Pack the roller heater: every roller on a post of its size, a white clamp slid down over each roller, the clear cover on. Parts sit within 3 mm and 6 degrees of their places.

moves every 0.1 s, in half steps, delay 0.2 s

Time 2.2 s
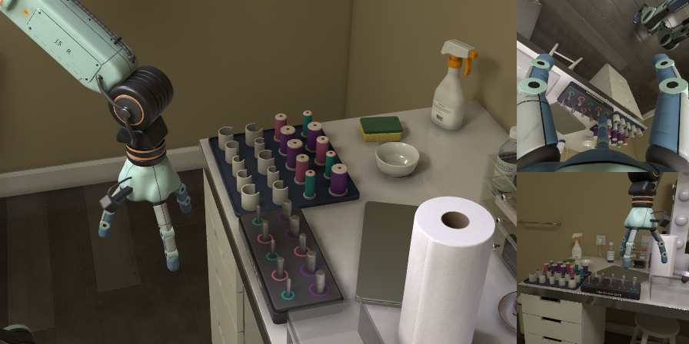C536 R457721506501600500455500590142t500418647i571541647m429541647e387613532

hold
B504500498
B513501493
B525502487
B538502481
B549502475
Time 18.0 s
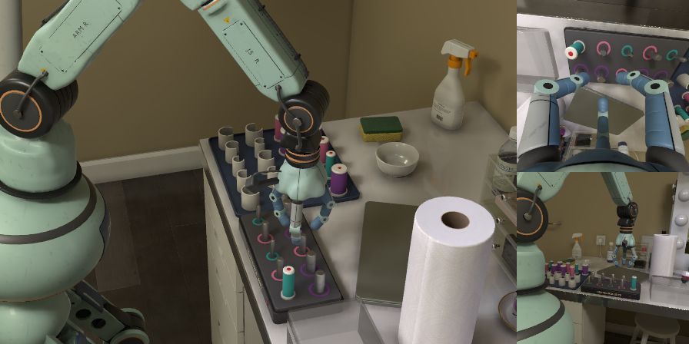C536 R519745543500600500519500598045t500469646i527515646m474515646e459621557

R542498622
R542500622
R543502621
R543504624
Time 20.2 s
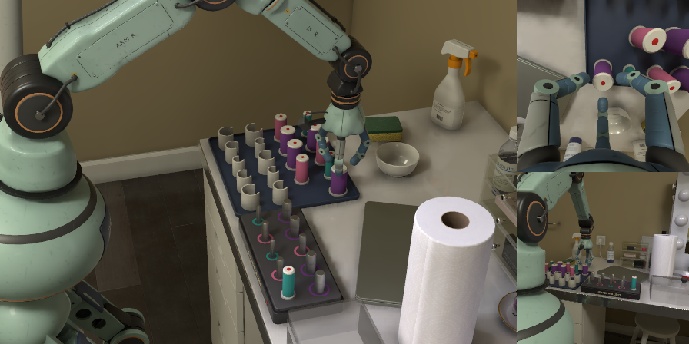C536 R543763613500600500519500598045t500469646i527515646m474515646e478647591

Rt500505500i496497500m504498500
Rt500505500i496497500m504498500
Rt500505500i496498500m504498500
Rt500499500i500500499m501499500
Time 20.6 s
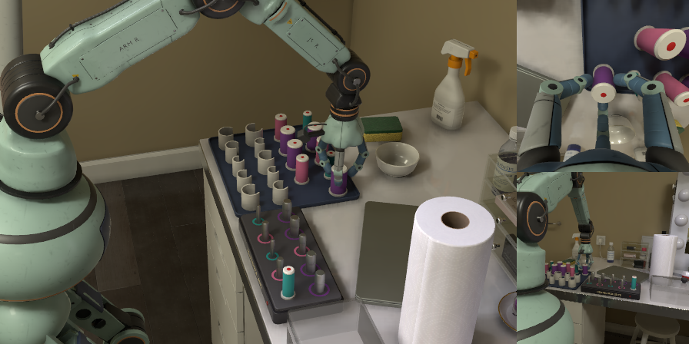C536 R543768613500600500519500598035t500475646i522513647m478513646e479650591

Rt500504498i494497497m505497498
Rt500508496i489493495m510494495
Rt500512495i486491493m514492493
Ri487492494
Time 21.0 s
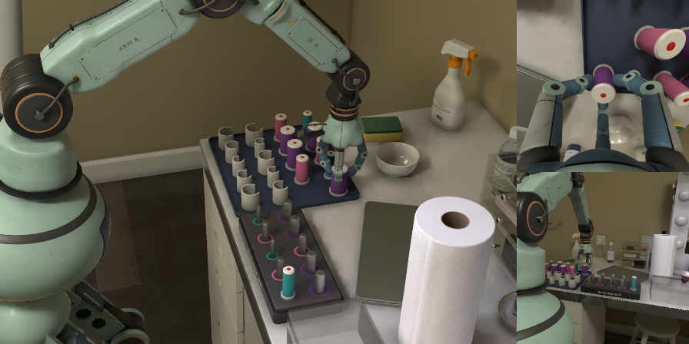C536 R543768613500600500519500598032t500477647i521512646m479512647e479650591

R500498500
R500482500
R500462496
R495434473t500509497i490493496m511494496
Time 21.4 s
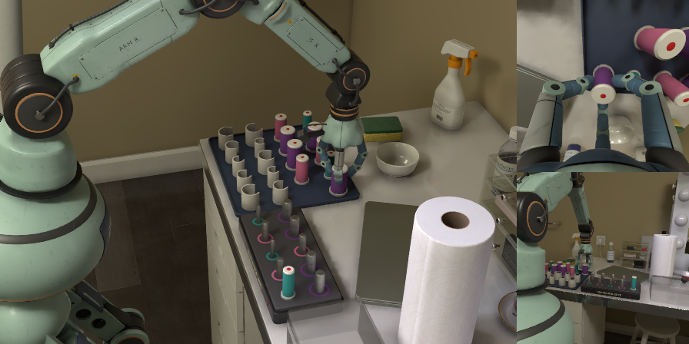C536 R543768613500600500519500598029t500478646i520512646m480511646e479650591

R489418443t500507498i492494497m509496497
R484426412t500508497i491493496m509495496
R477446390
R476466379t500509496i489493495m511494495
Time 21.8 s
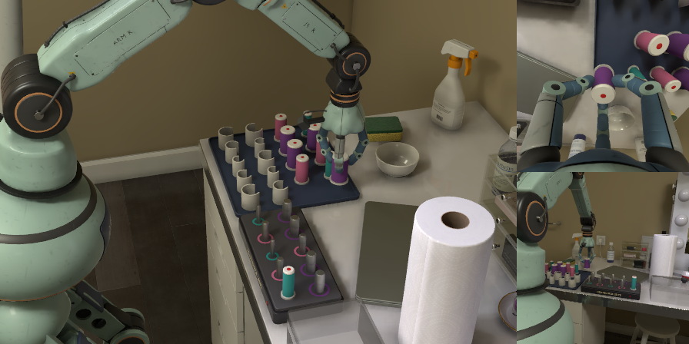C536 R542755607501600500519500598029t500478646i520512646m480512646e475641587

R478478375t500510495i487492494m512493494
R479488373
R476492372t500508497i489493495m510494495
R474496373t500507498i490494496m509495496
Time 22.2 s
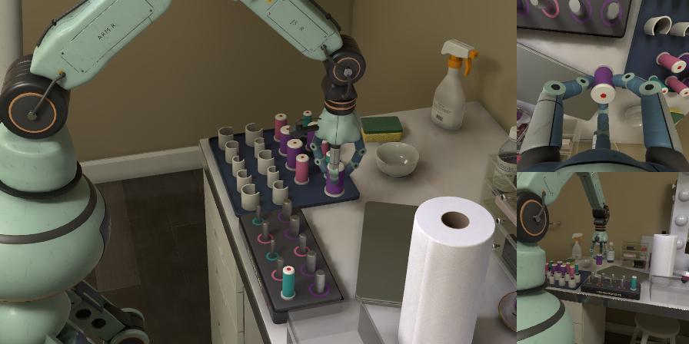C536 R537747581501600500519500598029t500478646i520512646m481512646e469630575

R477498374t500508497i489493495m510494495
R477500374t500510496i488492494m512493495
R476500376t500509496i489493495m510494495
R479500393t500510496i488492495m511493495
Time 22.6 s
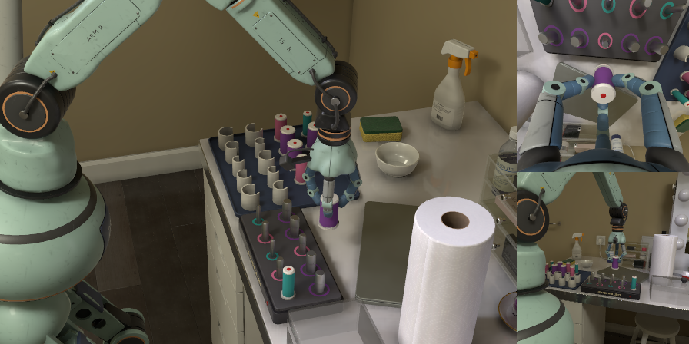C536 R532746553501600500519500598029t500478646i520512646m481511646e466627562

R485500418i487492494m512493494
R492500453t500509496i489493495m510494495
R497500480t500507497i491494496m508496496
hold
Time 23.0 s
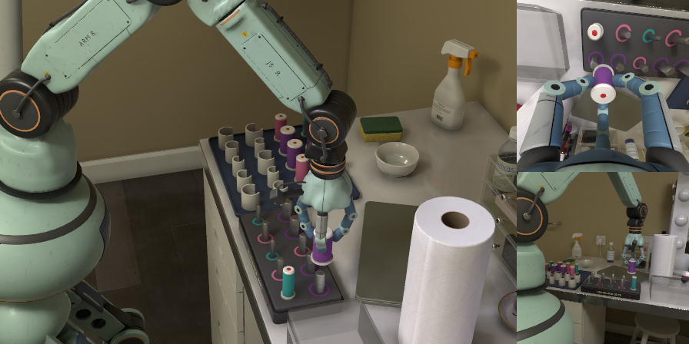C536 R528746530500600500519500598029t500478646i520511646m481511646e465627552

hold
Rm508495497
hold
hold
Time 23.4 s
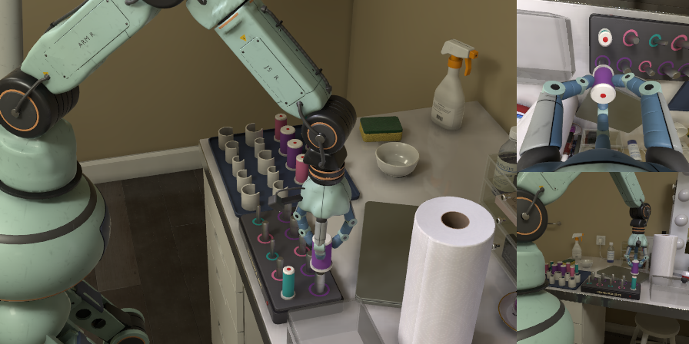C536 R527746527500600500519500598029t500478646i520511646m480511646e464628551

R499506498
R497514495
R498524497
R499532498501500502500
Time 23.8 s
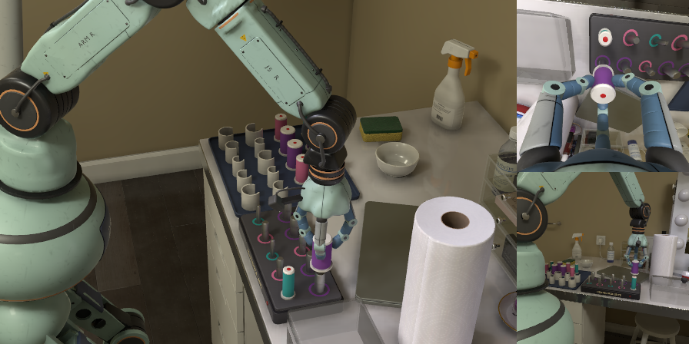C536 R527746527500600500519500598030t500478646i520511646m480511646e465628551

R500542500
R501546502
R501540502
R500532500
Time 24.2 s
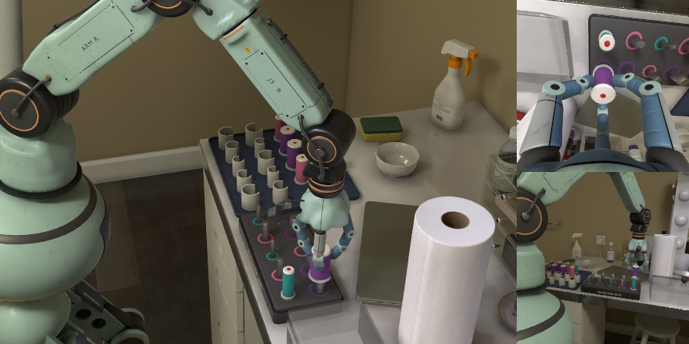C536 R527753527500600500519500598030t500478646i520511646m480511646e468631549

R500520500
R500510500
hold
hold
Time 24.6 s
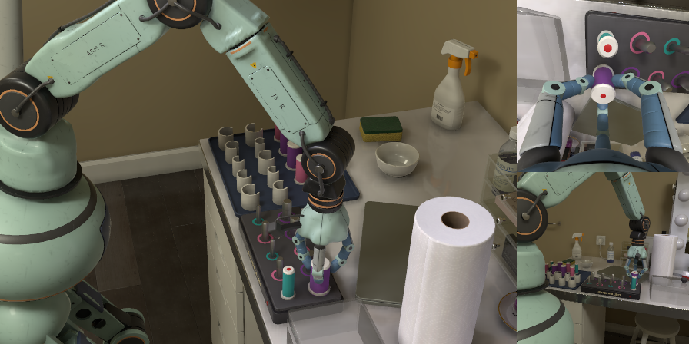C536 R527760527500600500519500598030t500478646i520511646m480511646e471635549

hold
Rt500504499i496497499m505498499
R500498500t500501500i499500500m501500500
R500496500t500498500i502501500m498501500
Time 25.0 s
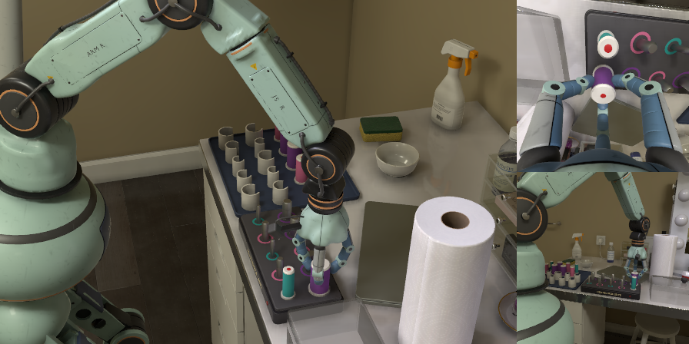C536 R527761527500600500519500598030t500478646i520512646m480511646e471635549

R498492501t500496500i503502500m496502500
R498478501t500493500i505503500m494503500
R500460504
R500440523m497502500
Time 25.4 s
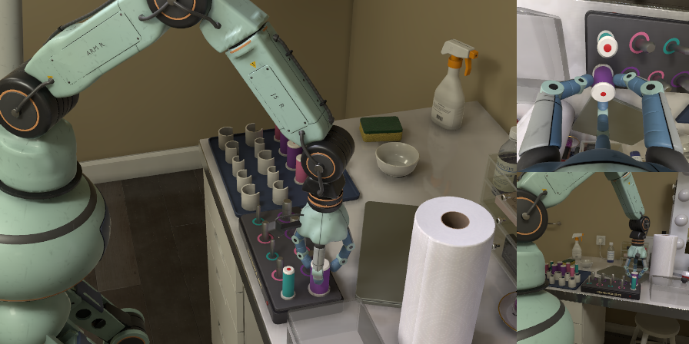C536 R527759527500600500519500598036t500475647i523513647m477513646e471635549

R497432549t500502500i498499500m501499500
R496448586t500506499i493496498m507496498
R496476617t500502500i498499500m502499500
R495492630
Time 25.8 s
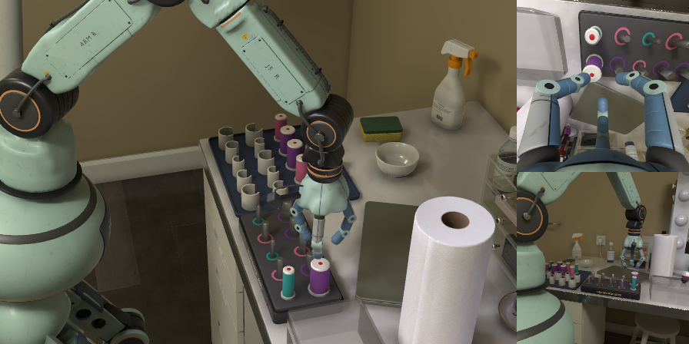C536 R527747534500600500519500598042t500471647i525515647m474515646e465628553

R496496629
R496498629
R494500632
R496502631
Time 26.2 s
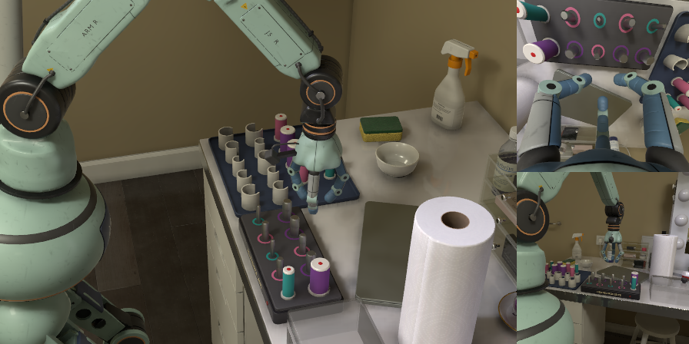C536 R526744562500600499519501598038t500473647i523514647m476514646e462623565

R495502630
R495504630
R495508630
R497518626
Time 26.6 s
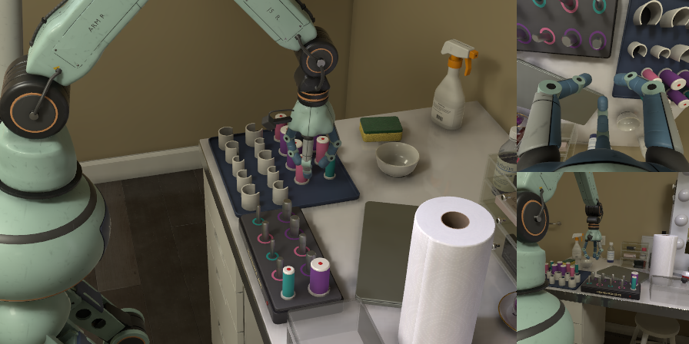C536 R524745591500600499519501598039t500473647i523514647m476514646e461623577

R497530621
R496544594
R498550558
R499536526
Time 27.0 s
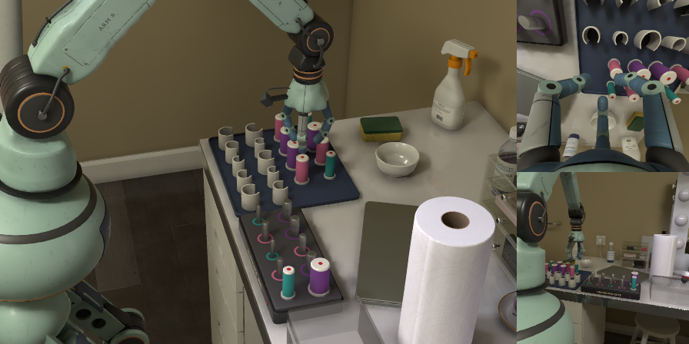C536 R523750618499600500519501598039t500473647i523514647m476514646e463629590

R500516507
R500506500
hold
hold
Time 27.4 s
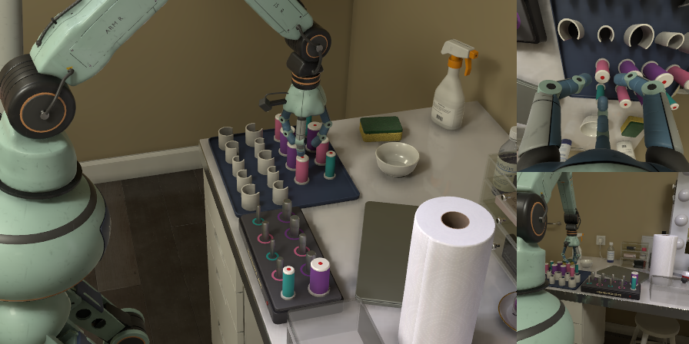C536 R523756624500600500519500598039t500473647i523514647m476514646e466634595

hold
hold
R500516500
R502534499499500498500
R502546499
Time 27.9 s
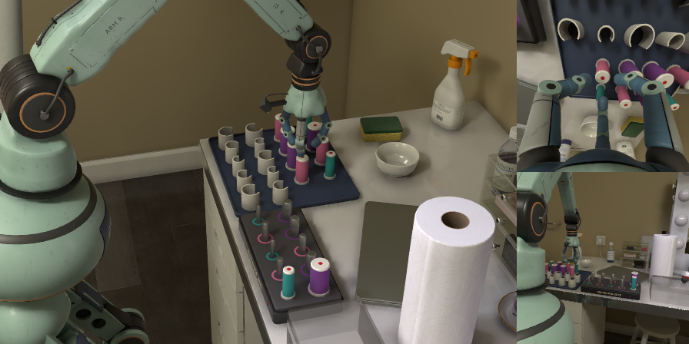C536 R523757623500600500519500598039t500473647i523514647m476514646e466634595

R500550500t500505500i495497500m504498500
R500538500
R500520500t500505500m504498500
R500506500t500505500i495497500m504498500
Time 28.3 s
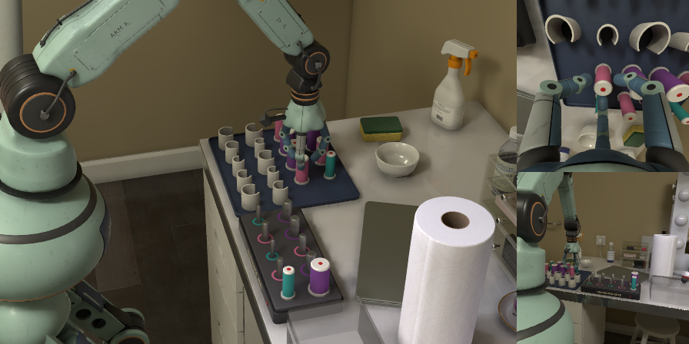C536 R523767623500600500519500598035t500475647i522513647m477513647e470639597

Rt500505500i495497500m504498500
R500502500t500505500i495497500m504498500
Rt500501500i498499499m501499500
Rt500505498i493496496m506496497
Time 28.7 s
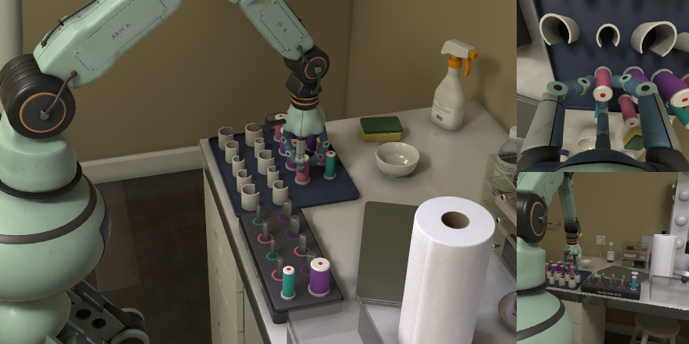C536 R523768623500600500519500598025t500480647i517510647m481511647e471641597

Rt500509495i488492493m511493494
Rt500511494i486491492m514492492
Rm514493493
R500490500t500508496i489493494m511494495
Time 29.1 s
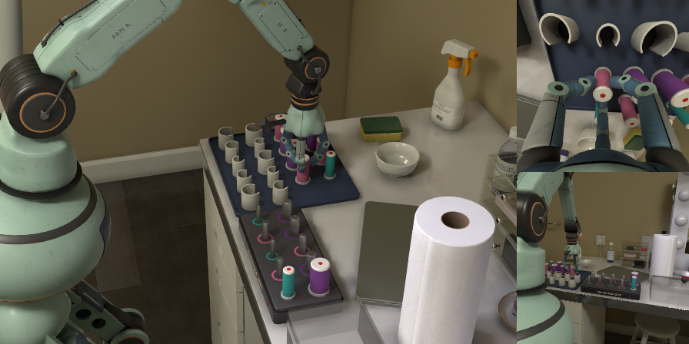C536 R523768623500600500519500598022t500481646i516510646m482510646e471641597

R500470500t500507497i491494495m509496496
R498444485
R492420460
R487416428
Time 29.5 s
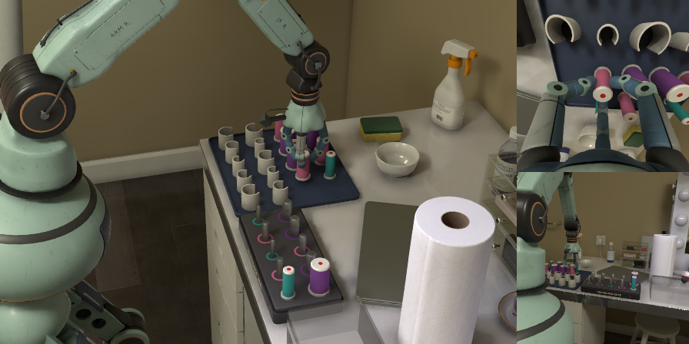C536 R523764623500600500519500598022t500481646i516510646m482510646e470639597

R484434400
R481454380t500509497i489493495m511494495
R480470374t500510496i487492493m512493494
R479480370m513493494
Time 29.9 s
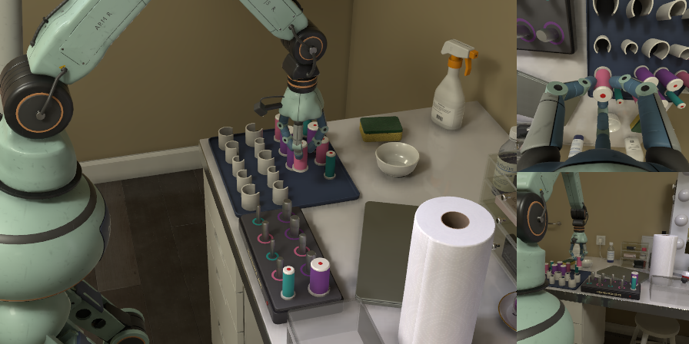C536 R520748606501600500519500598022t500481646i516510646m483510646e462626587

R478488368
R478494368
R479498370
R479500370
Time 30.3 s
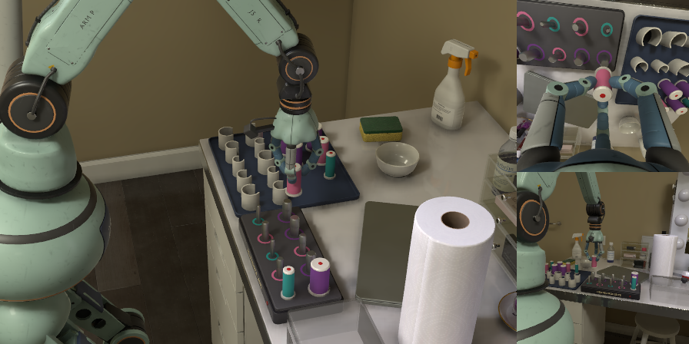C536 R516744577501600500519499598022t500481646i516510646m483510646e456619574

R478500368
R480502379
R486504403498500501500
R491508435
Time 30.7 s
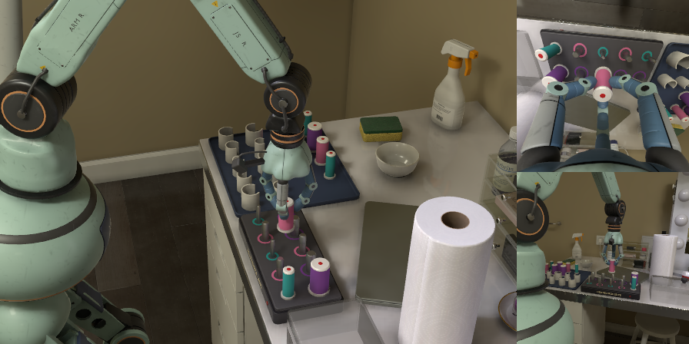C536 R511744549501600500519499598022t500481646i516510646m483510646e454617563

R496508470
hold
R500502500
hold
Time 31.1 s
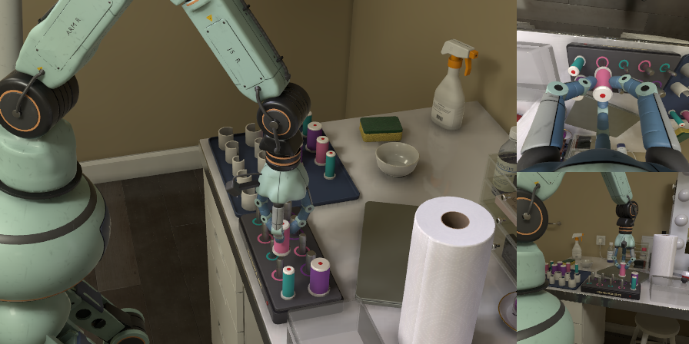C536 R510745537500600500519500598022t500481646i516510646m483510646e454618556

hold
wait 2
R499508498
R495516496
R495524496t500509496i489492495m511494495
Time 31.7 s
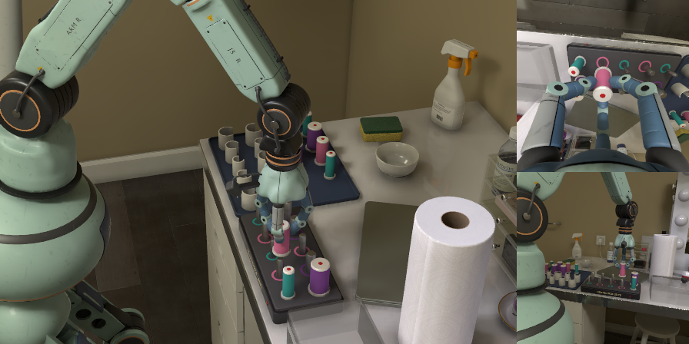C536 R510746537500600500519500598022t500481646i516510646m483510646e455618556

R499530498t500507497i491494496m509496496
R501540502
R501546502
R500542500
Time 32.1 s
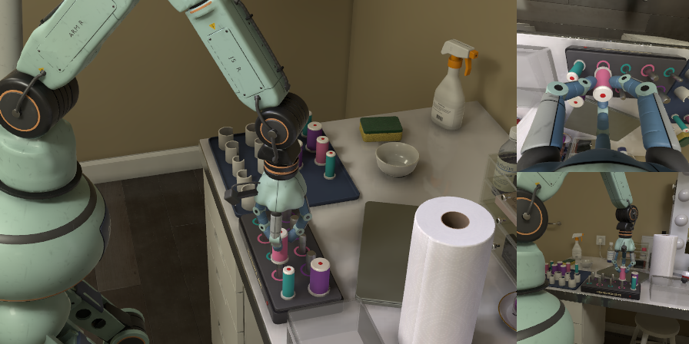C536 R509751536500600500519500598022t500481646i516509647m483510646e457620555

R500530500
R500520500
R500510500
hold
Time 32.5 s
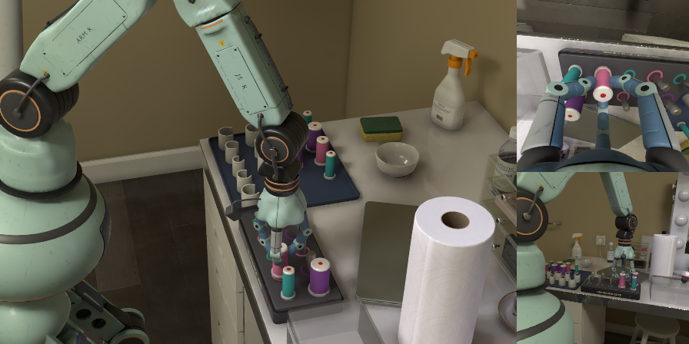C536 R509759536500600500519500598022t500481646i516510647m483510646e462625554

R500502500
hold
Rt500508496i489493494m510494495
Rt500507497i491494496m508495496
R500500500t500502499i497498499m503498499
R500498500t500499500i501501500m499501500
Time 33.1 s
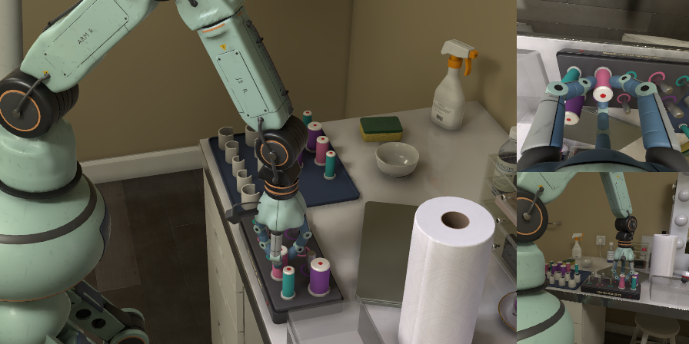C536 R509760536500600500519500598022t500481646i516509647m483510646e463626554

R500496500t500497500i503502500m497502500
R503492501t500495500i504503500m496503500
R503478501t500493500i507504500m494503500
R502462503t500495500i505502500m497502500
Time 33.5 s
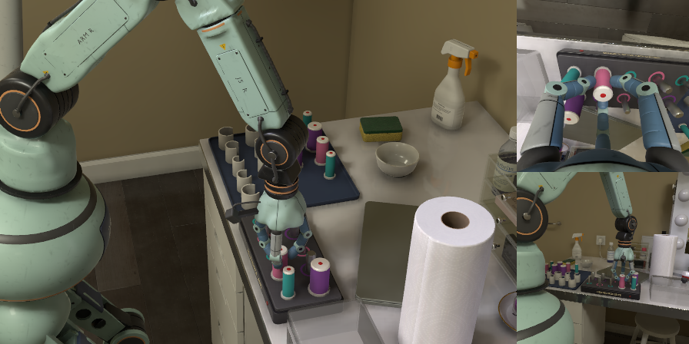C536 R509760536500600500519500598026t500479646i518511647m481511646e463625554

R506442522i503501500
R514432546i499499499
R526452580t500504499i494497498m504497499
R536478609t500503500i498499500m502498500
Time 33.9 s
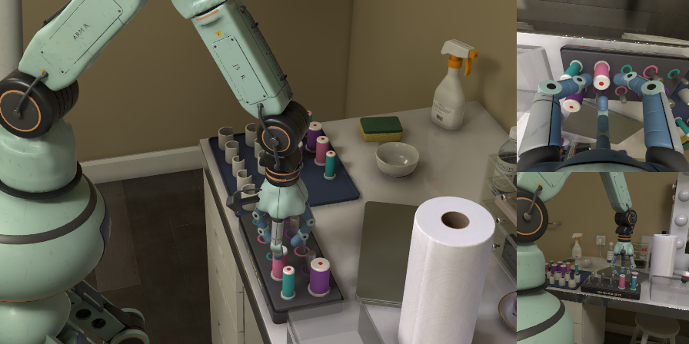C536 R510752538500600500519500598038t500473646i523513647m477514646e458621556

R543492624t500503499i496498499m503498499
R544496626t500500501i501500501m500500501
R543498624t500502500i496498499m504498499
R543498624t500498501i501501501m499501501
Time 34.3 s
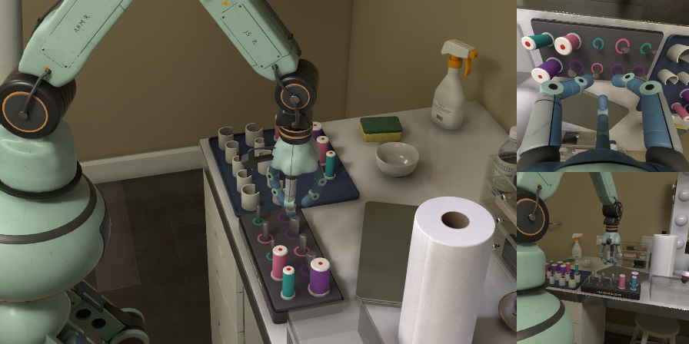C536 R517745560500600499519501598031t500476646i520512646m479512646e457619566

R543500624t500500501m500500501
R542502622
R540504623
R541508620
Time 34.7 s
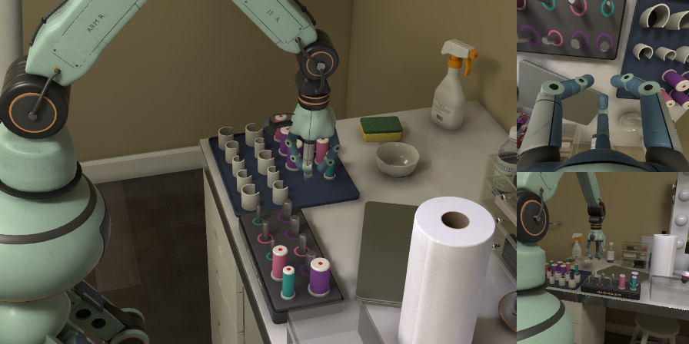C536 R526744587500600499519501598031t500476647i519511646m480512646e462624577

R541520620
R538532613
R530546587
R519552554
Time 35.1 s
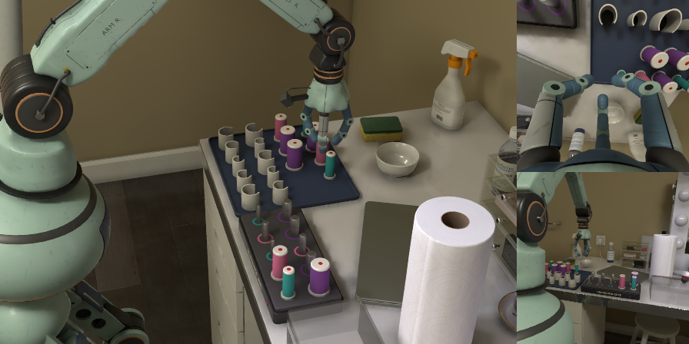C536 R535746614500600499519501598031t500476647i520512647m480512647e468634590

R510538524
R504516507
R500504500
hold
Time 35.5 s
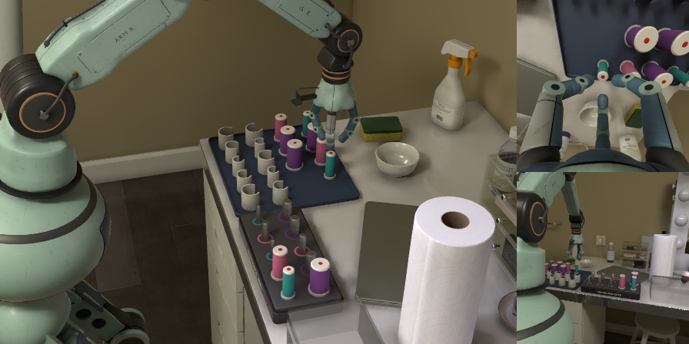C536 R539756628500600499519501598031t500476647i520512647m480512647e474645597

hold
hold
hold
R501516497
R501534497
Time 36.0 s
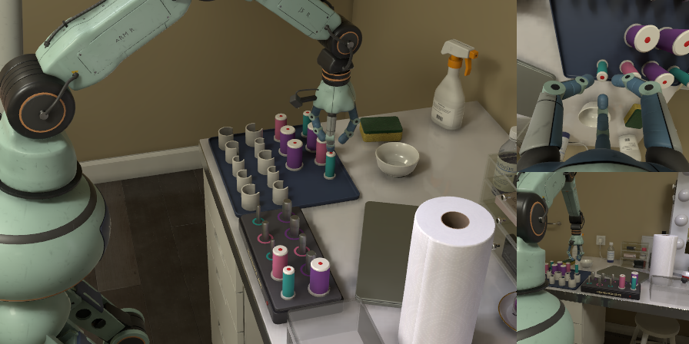C536 R539756628500600500519500598031t500476647i520512647m480512647e474645597

R499548498
R499550498t500506500i496497500m505497500
R499538498
R500522500t500507500i496497500m505497500
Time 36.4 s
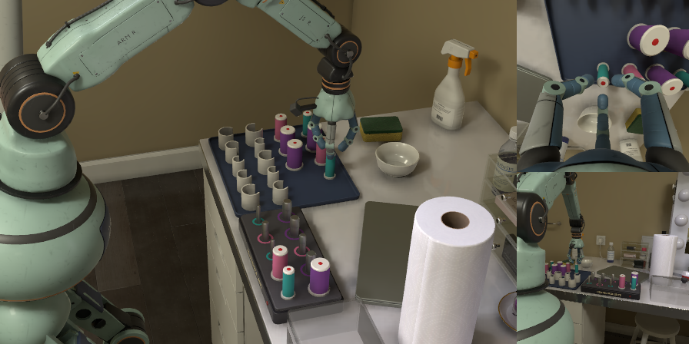C536 R539763627500600500519500598031t500476647i520512647m480512647e476648598

Rt500507500i495497500m505497500
Rt500506500i495498500m505497500
Rt500502499i498499499m502499499
Rt500505496i493496496m507496495
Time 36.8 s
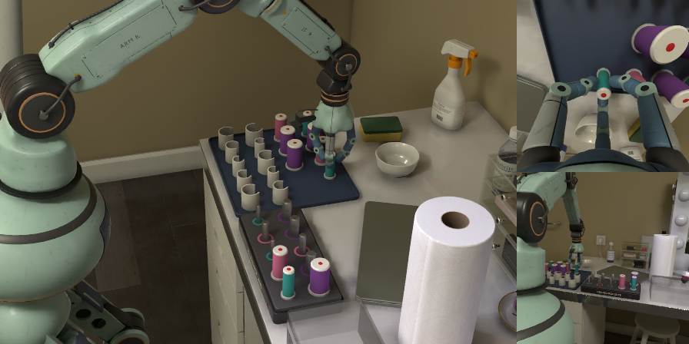C536 R539768627500600500519500598019t500484647i516509647m485509647e477652599

Rt500510494i489493493m512493492
Rt500512494i486492492m515491491
R500498500m514492493
R500482500
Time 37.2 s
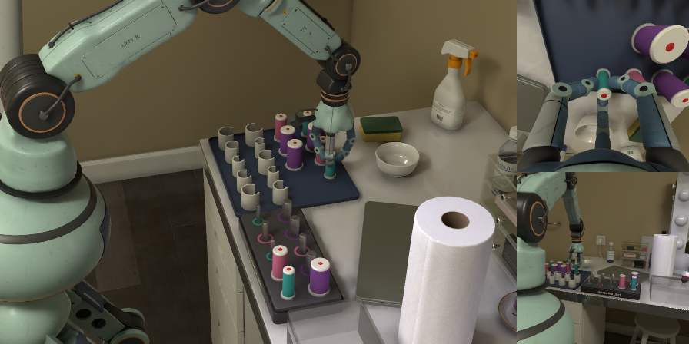C536 R539768627500600500519500598016t500485646i515509646m486508646e477651599

R498462497i487492493
R491430482
R484408463
R470418432
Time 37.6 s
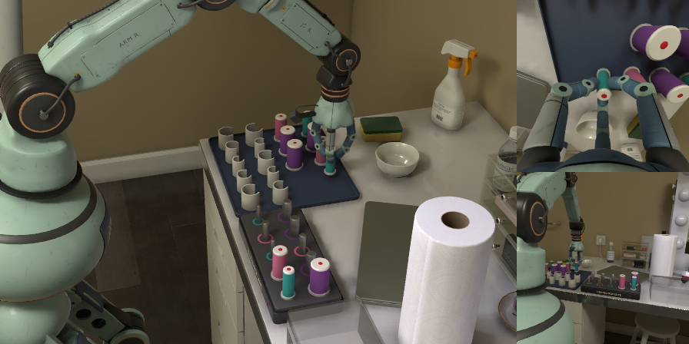C536 R539764627500600500519500598015t500486646i514509646m486508646e476649598

R458442404
R451466389
R449484381
R448496380
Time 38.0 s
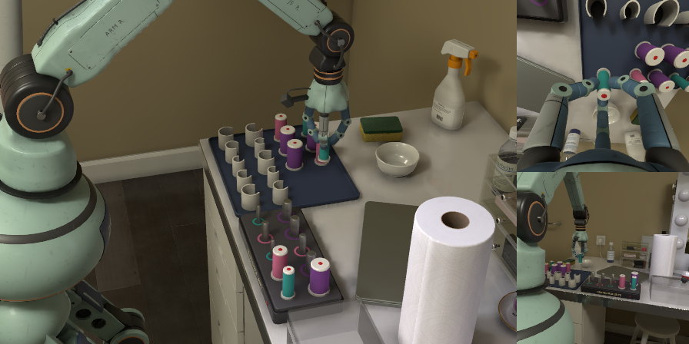C536 R533748613501600500519500598015t500486646i514509646m486508646e467633589

R449500381
R447500382
R447500382
R449500381t500510495m515493492
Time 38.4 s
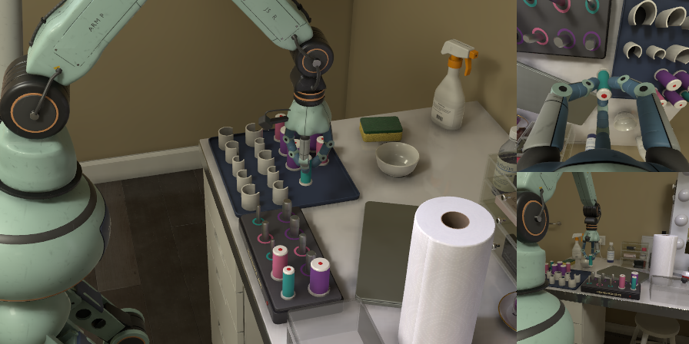C536 R522746587501600501519499598015t500486646i514509646m486508646e460622577

R450500383
R457500402
R466500425
R483500457
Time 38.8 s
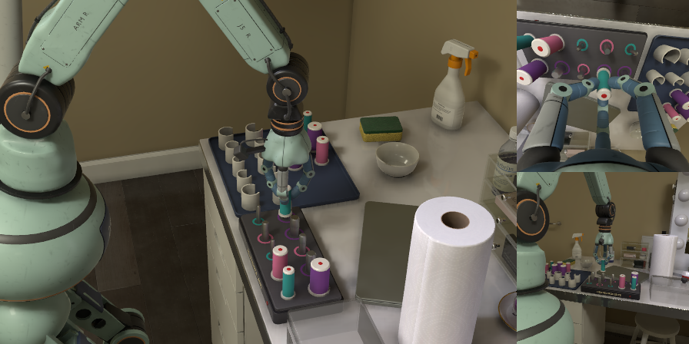C536 R511746561501600501519499598015t500486646i514509646m486508646e454617566

R494500483
hold
R500500500
hold
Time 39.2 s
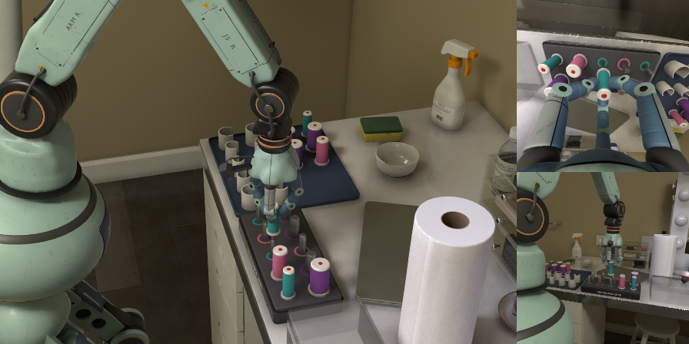C536 R506746550500600500519500598015t500486646i515509646m487508646e452616562

hold
hold
R499508498
R498516497
R498526497
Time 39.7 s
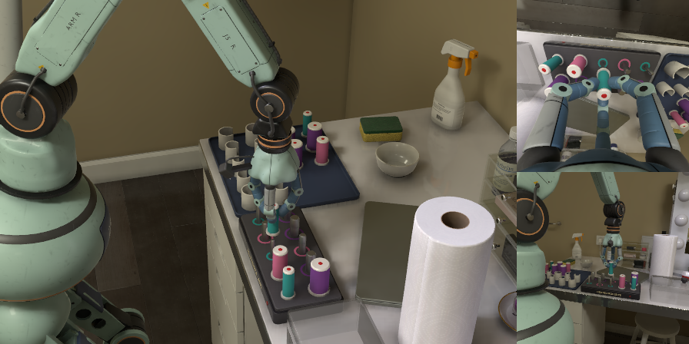C536 R506746550500600500519500598015t500486646i515509646m487508646e452616562

R499532498
R502540499
R500544500
R499542498
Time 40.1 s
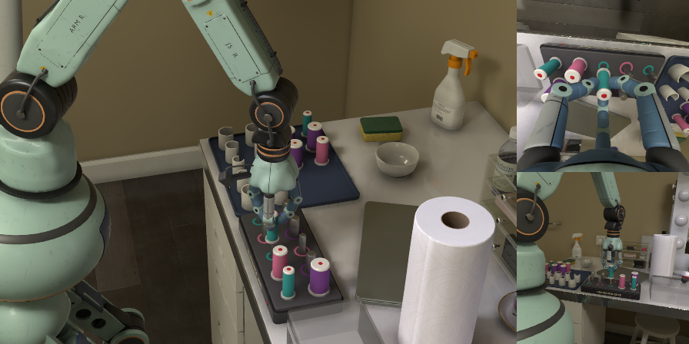C536 R506751550500600500519500598015t500486646i515509646m487508646e455618561

R499532498i487491492m514492492
R500520500
R500510500
R500504500
